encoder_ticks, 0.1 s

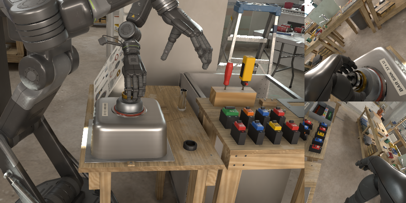R joints 83 44 -68 104 -122 88 -125, 529 -187 391, -1 0 -100, 100 0 -1, 96, tips 15 -12 123, 21 106 124, 4 106 125, -13 107 122, -28 104 102. L joints 116 1 -144 125 9 -31 122, 313 -34 192, 0 -1 -100, -53 85 -1, 63, tips 15 -7 124, 22 -86 125, 4 -86 125, -13 -86 122, -27 -89 109. Torso joints 374. Base. Camera 675 -995 623, -25 88 -41, 95 30 7
2995,2548,1279,3233,665,3046,621,96,15,-12,123,21,106,124,4,106,125,-13,107,122,-28,104,102,3367,2065,404,3467,2145,1694,3435,63,15,-7,124,22,-86,125,4,-86,125,-13,-86,122,-27,-89,109,374,0,0,2048

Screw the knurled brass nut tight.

2995,2548,1279,3232,665,3045,621,96,15,-12,123,21,106,124,4,106,125,-13,107,122,-28,104,102,3280,2061,525,3492,2424,1385,3468,64,15,-7,124,21,-85,125,4,-86,125,-13,-86,122,-27,-89,109,374,0,0,2048
